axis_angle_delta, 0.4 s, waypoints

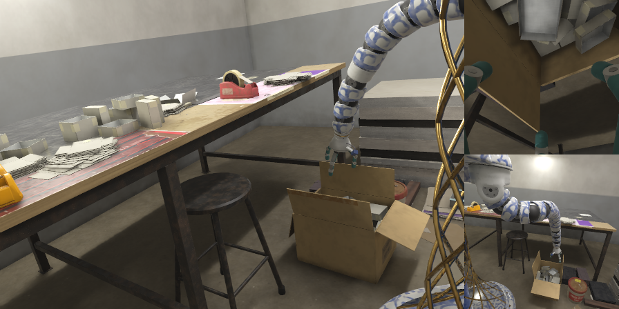R 817 -27 408, 26 6 -96, 28 95 13, 122, tips 0 -69 146, 60 35 147, -60 34 147. Camera -535 587 1009, 94 -11 -32, -17 -97 -15

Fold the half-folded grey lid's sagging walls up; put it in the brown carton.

position: 0.4 0.2 2.9; rotation: 0.30 0.90 0.30 0.5; gripper: 12.3; thumb: 0.0 0.0 0.0; index: 0.1 0.0 0.0; middle: 0.0 0.0 0.0
